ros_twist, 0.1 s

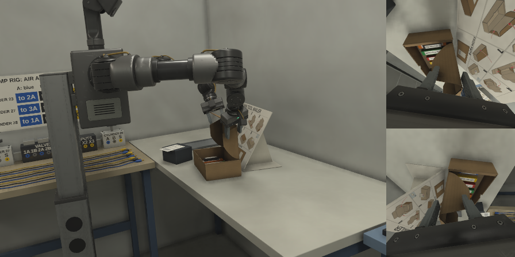R 574 -76 200, 14 50 -85, -96 -15 -25, 54. L 595 163 201, 5 -52 -85, 91 -32 25, 54. Base. Camera 0 -1419 540, 28 94 -21, 95 -29 -7

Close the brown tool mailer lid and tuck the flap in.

right_twist: {linear: {x: 0.006, y: -0.008, z: 0.039}, angular: {x: 0.00, y: 0.00, z: 0.00}}
right_gripper: {position: 0.034}
left_twist: {linear: {x: 0.009, y: 0.006, z: 0.040}, angular: {x: 0.00, y: 0.00, z: 0.00}}
left_gripper: {position: 0.034}
cmd_vel: {linear: {x: 0.000, y: 0.000}, angular: {z: 0.00}}
